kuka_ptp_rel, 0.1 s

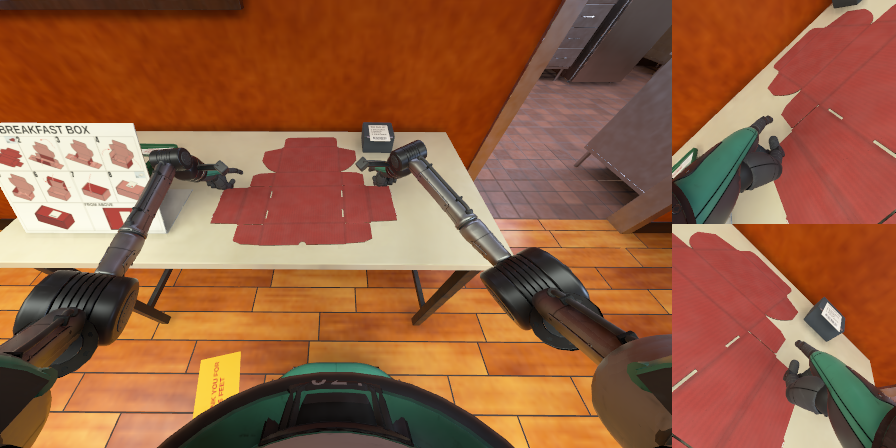R joints 46 16 -36 68 23 -66 20, 635 -140 842, -6 -1 -100, 99 11 -7, 0, tips 27 84 88, 27 143 97, 5 40 64, -10 38 58, -21 38 55. L joints 41 28 -14 62 36 -63 -9, 627 349 835, -7 0 -100, -99 11 7, 0, tips 26 -84 88, 27 -143 97, 5 -40 64, -10 -38 58, -21 -38 54. Torso joints 300. Base. Head 0 48. Camera 108 0 1349, 62 0 -79, 0 -100 0

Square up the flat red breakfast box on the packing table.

R: PTP_REL {A1 -0.60, A2 -0.18, A3 -0.15, A4 -0.85, A5 -0.31, A6 1.30, A7 -0.02}
L: PTP_REL {A1 -0.36, A2 -0.35, A3 -0.06, A4 -1.25, A5 0.05, A6 1.44, A7 -0.61}
